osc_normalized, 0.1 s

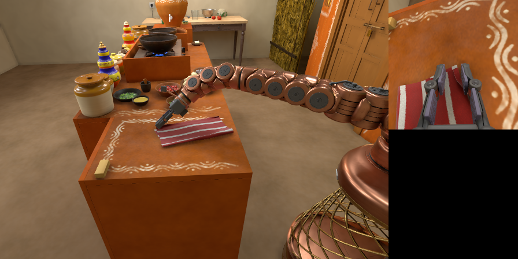R 840 393 810, 35 70 -63, 72 -63 -29, 26. Camera 167 902 1321, 57 -61 -55, -74 -67 -2

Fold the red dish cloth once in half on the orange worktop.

[0.000, 0.000, 0.003, 0.000, 0.000, 0.000, 0.38]
